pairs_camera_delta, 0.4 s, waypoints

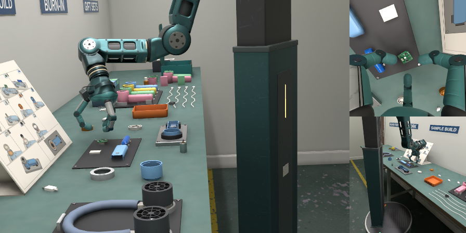R -223 41 1422, -4 98 18, -62 -16 76, 46, tips 0 -32 136, 27 15 137, -27 16 136. Base. Camera 379, -5 -98 -21

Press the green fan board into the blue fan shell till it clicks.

position x=+6 y=+9 z=+6 rotation rx=+2.3 ry=+13.8 rz=-2.4 grip=+1 thumb thumb_x=+0 thumb_y=+0 thumb_z=+0 index index_x=+0 index_y=+0 index_z=+0 middle middle_x=+0 middle_y=+0 middle_z=+0 | base forward=+0 left=+0 turn_left=+0.0
